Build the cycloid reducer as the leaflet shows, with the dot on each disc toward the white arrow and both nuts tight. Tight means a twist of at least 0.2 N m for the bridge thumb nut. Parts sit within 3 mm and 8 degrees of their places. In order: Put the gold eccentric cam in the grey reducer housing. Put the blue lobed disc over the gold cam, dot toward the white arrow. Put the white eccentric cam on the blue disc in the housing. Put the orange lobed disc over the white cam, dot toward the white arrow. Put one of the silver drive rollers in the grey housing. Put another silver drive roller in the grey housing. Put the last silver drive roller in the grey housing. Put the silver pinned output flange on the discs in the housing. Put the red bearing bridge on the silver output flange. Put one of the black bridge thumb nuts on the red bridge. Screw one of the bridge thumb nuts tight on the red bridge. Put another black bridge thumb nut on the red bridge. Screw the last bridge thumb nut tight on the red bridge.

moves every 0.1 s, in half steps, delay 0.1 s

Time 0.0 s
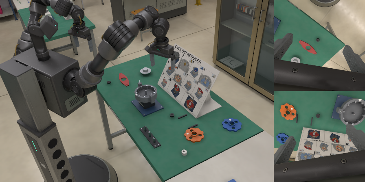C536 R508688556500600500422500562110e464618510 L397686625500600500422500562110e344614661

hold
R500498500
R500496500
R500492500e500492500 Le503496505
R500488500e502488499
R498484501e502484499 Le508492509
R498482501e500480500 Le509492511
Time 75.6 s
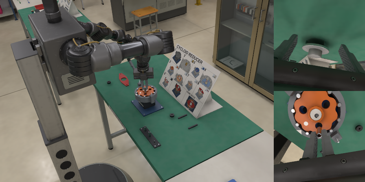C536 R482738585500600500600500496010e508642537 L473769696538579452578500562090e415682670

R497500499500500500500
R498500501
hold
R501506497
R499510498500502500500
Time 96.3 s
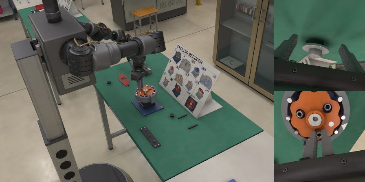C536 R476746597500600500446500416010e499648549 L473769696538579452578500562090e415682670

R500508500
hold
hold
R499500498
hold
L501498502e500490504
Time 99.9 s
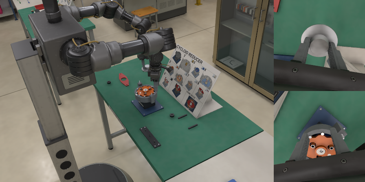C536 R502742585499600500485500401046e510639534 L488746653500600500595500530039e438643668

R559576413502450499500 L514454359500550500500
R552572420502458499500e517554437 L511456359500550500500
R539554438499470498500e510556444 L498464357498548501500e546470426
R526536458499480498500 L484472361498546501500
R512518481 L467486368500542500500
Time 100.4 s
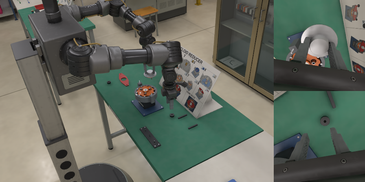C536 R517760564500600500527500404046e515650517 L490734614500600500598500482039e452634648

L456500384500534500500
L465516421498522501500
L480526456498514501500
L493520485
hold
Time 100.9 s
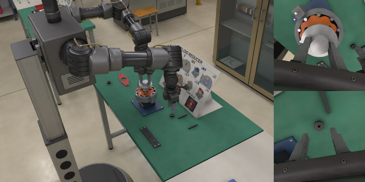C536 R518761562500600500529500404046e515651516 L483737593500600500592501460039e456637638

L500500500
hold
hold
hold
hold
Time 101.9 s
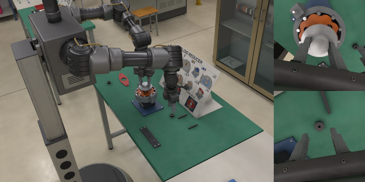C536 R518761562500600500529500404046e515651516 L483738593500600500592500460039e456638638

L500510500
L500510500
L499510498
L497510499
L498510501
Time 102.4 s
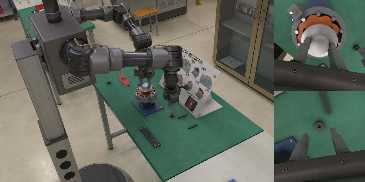C536 R518761562500600500529500404046e515651516 L483741592500600500592500460039e456641637

L500510500
L500508500
L500504500
hold
hold
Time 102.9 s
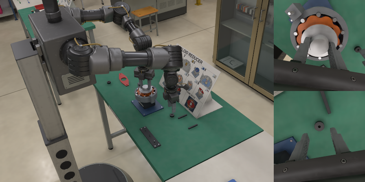C536 R518762562500600500529500404046e515651516 L483743593500600500592500460039e456642637

hold
L499500498500502500514
L499498498500502500511
L500482500
L499464503499498498500
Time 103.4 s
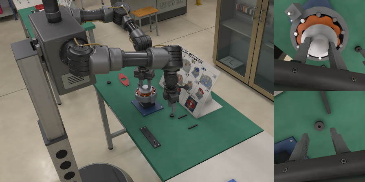C536 R518761562500600500529500404046e515651516 L483743593500600500591501460040e456642637

L492452514499496498500e496462524
L482456532500492500524e488462538
L468480565500484500500e475476563
L452508594500476500500e458504588
L442530612500470500500e443522602
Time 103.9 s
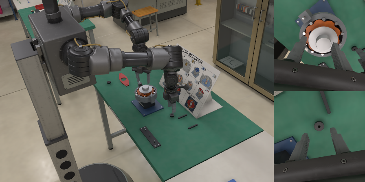C536 R518761562500600500529500404046e515651516 L479735599501600500594500465061e454635645

L440540620498466501500e433528603
L439544618498466501500e427526598
L439544618501464502500e421524592
L438542616501464502500e415522586
L440542615500464500500e411526577
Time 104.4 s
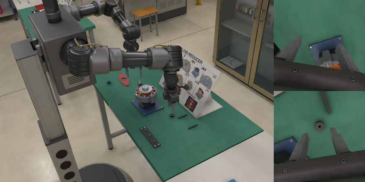C536 R518762562500600500529500404046e515651516 L465744628500600500600500494074e436641670

L439544618500464500500e406522573
L439544618500466500500e407520563
L442542612500470500500e412518552
L448536598502474499500e424514541
L461528577502480499500e444508528
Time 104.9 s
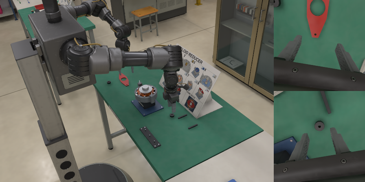C536 R518761562500600500529500404046e515651516 L450755658500600500597500523074e414646688

L475518551500488500500e463506516
L487508525
L497502507
hold
hold
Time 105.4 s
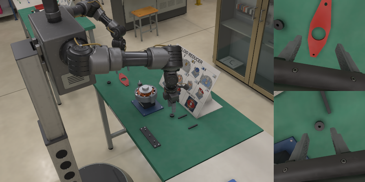C536 R518761562500600500529500404046e515651516 L443760669500600500594500533074e405647692

hold
L499514498
L499532498
L498554497
L500566496
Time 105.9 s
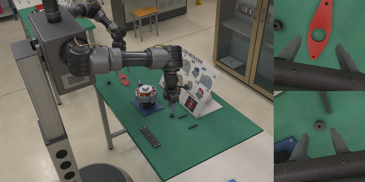C536 R518761562500600500529500404046e515651516 L443764669500600500594500533074e405650691

L499562494
L499544498
L499524498
L500508500502500499460
L500500500502500499460
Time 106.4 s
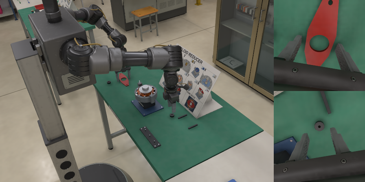C536 R518761562500600500529500404046e515651516 L443775668500600500594500533074e408659687

L500498500500500500460
L500500500500500500460
L500500500500500500460
L500500500500500500490
L498500501500500500490
L498500501500500500490
hold
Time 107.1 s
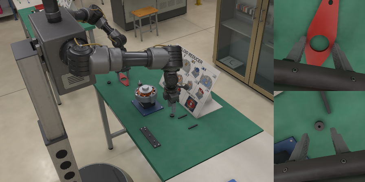C536 R518761562500600500529500404046e515651516 L443775668500600500594500533055e407659687

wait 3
L499480498
L502458496e500464512
L512428481500498500500
L521410458
L536404430500496500500
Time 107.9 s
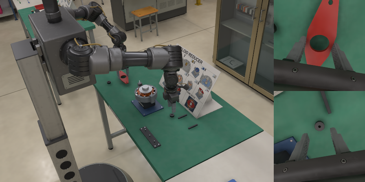C536 R518762562500600500529500404046e515651516 L444768667500600500594500533055e407653689

L547408409500494500500
L554414398500494500500e575458462
L556418394498494501500e584456452
L556428390498494501500e589462439
L557436387500494500500
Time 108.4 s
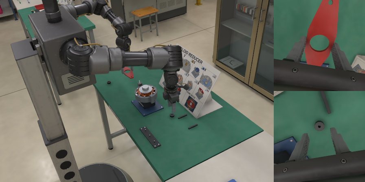C536 R518761562500600500529500404046e515651516 L455745646501600500593499538055e421641683

L561450382500494500500
L562462376500494500500
L564478375500494500500e585494398
L565490374500494500500e578500390
L562502381e568512387
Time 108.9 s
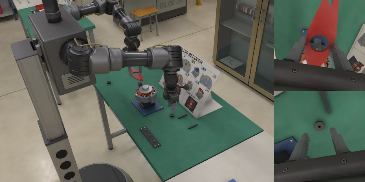C536 R518761562500600500529500404046e515651516 L471733616500600500590500543055e444637662

L554508393500496500500e553516396
L536518426e533518425
L519524459499498498500
L506518487
hold
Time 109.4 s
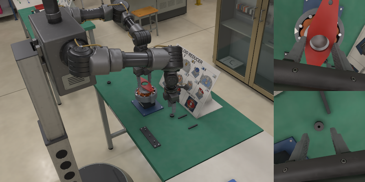C536 R518762562500600500529500404046e515651516 L482737592500600500589500546055e456641639

hold
L500500500
hold
L502502499
L502504499
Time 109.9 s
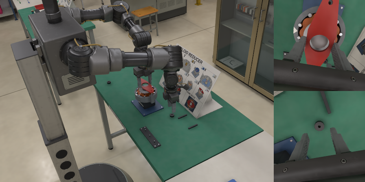C536 R518761562500600500529500404046e515651516 L483738592500600500589500546055e456641639

L500508500
L500510500
L499510498
L499510498
L500510500
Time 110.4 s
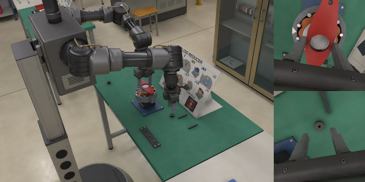C536 R518761562500600500529500404046e515651516 L483740592500600500589500546055e456643639

L500510500
L500508500
L500508500
L500510500
L500510500
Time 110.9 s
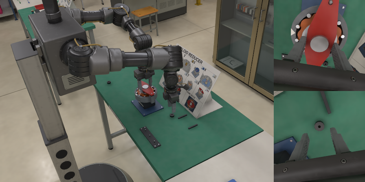C536 R518761562500600500529500404046e515651516 L483742592500600500589500546055e455645638

L500508500
hold
hold
hold
R500512500
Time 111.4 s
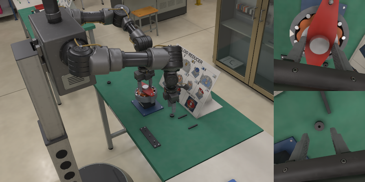C536 R518761562500600500529500404046e515651516 L483744592500600500589500546055e455646638

R500526500
R498546501e487544501
R500556500e482554502
R499552498
R500536500
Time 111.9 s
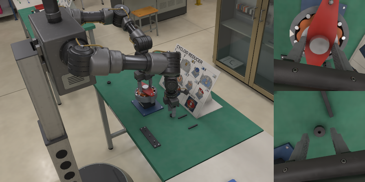C536 R518771562500600500529500404046e513659517 L483744592500600500589500546055e455646638

R500518500
R500506500500500500460 L498500501500500500515
R500500500500500500460 L500500500500500500511
R500500500500500500460
R500500500502500499467
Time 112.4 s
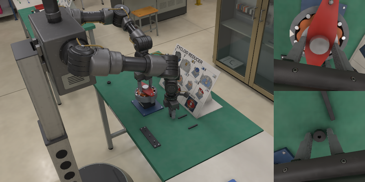C536 R518775562500600500529500404026e511663518 L483744592500600500589500546063e455646638

hold
R500498500500500500500
hold
hold
L498500501
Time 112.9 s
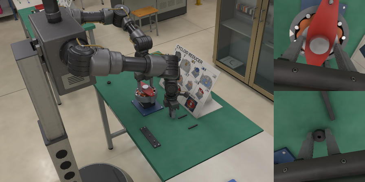C536 R518774562500600500530500404025e511663518 L483744592500600500589500546066e455646638

hold
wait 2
R500482500 L499480498
R498464501500496500500 L497460502
R497444502500470500500 L485452517
R488436503500438500500 L466462536500500500480
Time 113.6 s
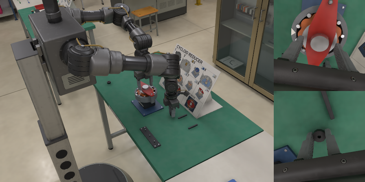C536 R519771563500600500530500405025e512660517 L483740592500600500589500546066e455643639

R481434507500412500500e515446498 L439488564
R474442514498400501500e509452506 L418514587
R470452516498394501500e505464508 L404536600e435516604
R468454517498392501500e504462514 L401542602e426520601
R467458516500394500500e501460516 L402544599e418524599
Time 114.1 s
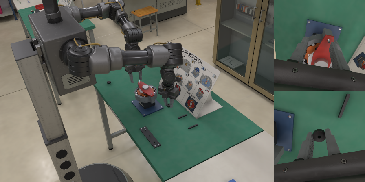C536 R514756565500600500587500450025e515647518 L467739609501600500589499546046e446642658

R466460514500392500500e500466514 L402544599e407526596
R466462514500392500500e497466518 L403544601e400524589
R466462517498392501500 L403544601
R464462518498392501500e494468525 L403544601
R464462518499392503500e494472518 L403544601
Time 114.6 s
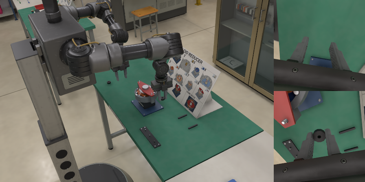C536 R505746568501600500591499542025e515638522 L442750635500600500589500546046e421648682

R462462519501394502500 L408540595
R461462520500396500500 L415536586
R458464519500402500500 L434528567
R460472518500414500500 L456518546e426510518
R471492514500438500500 L479510523e458512508
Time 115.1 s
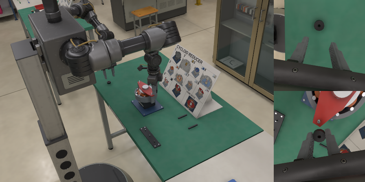C536 R495736574501600500522500598025e512628529 L420760657500600500589500546046e391651696

R485512507500464500500
R497514502498484501500
L503498498
hold
L498500501
